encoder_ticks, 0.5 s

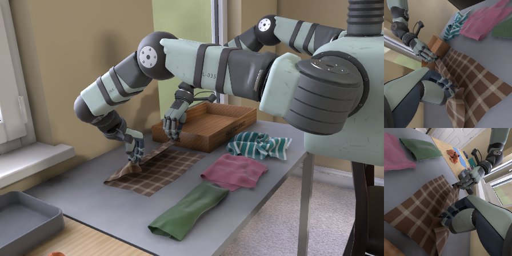R joints 107 14 23 62 -20 -45 -83, 601 -93 814, 8 5 -100, 0 100 5, 0, tips 12 37 102, 17 48 105, 3 46 105, -10 41 102. L joints 106 5 -7 56 -58 -32 -54, 592 111 811, 7 -5 -100, -4 100 -6, 0, tips 13 -39 102, 18 -47 105, 3 -46 104, -10 -42 103. Torso joints 643. Base. Camera -79 778 1223, 54 -77 -33, -82 -56 -4
3269,2208,2309,2751,1815,1533,1101,0,12,37,102,17,48,105,3,46,105,-10,41,102,3259,2100,1966,2680,1385,1683,1433,0,13,-39,102,18,-47,105,3,-46,104,-10,-42,103,643,0,0,2048

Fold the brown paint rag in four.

3270,2219,2293,2827,1813,1545,1110,0,15,53,95,17,35,100,4,40,102,-10,41,102,3259,2091,1947,2758,1371,1689,1430,0,15,-52,95,17,-34,100,4,-42,102,-10,-42,102,643,0,0,2048
